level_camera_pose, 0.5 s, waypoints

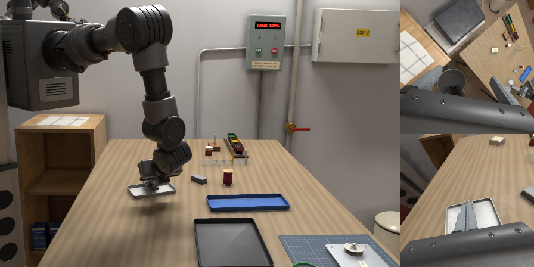R -133 408 1088, -35 57 74, 91 0 42, 0. L -484 97 1671, 44 90 -1, 61 -31 -73, 110. Base. Camera 451, 1 24 97, 100 -3 0
R467602522465557574591500542000 L379524668544590499561469427110 B500500500

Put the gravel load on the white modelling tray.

R467604522465557574591500542014
